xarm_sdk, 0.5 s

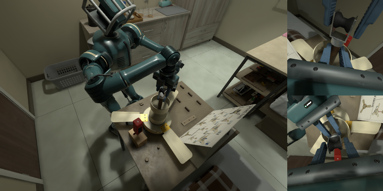R 469 -202 1108, 1 1 -100, 96 -27 1, 46. L 470 -196 1043, 4 -95 -31, -100 -4 0, 22. Base. Camera 558 -655 1607, -25 59 -77, 90 44 4
right.set_servo_cartesian([468.9, -202.4, 1107.9, 179.3, -0.5, 74.6])
right.set_gripper_position(359)
left.set_servo_cartesian([469.5, -196.5, 1042.9, -179.2, -71.7, -88.3])
left.set_gripper_position(170)
base.move(0.0, 0.0, 0.0)

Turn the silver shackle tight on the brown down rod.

right.set_servo_cartesian([468.9, -202.2, 1108.0, 179.3, -0.5, 74.6])
right.set_gripper_position(0)
left.set_servo_cartesian([469.5, -196.4, 1042.9, -179.5, -71.6, -88.0])
left.set_gripper_position(0)
base.move(0.0, 0.1, 0.0)
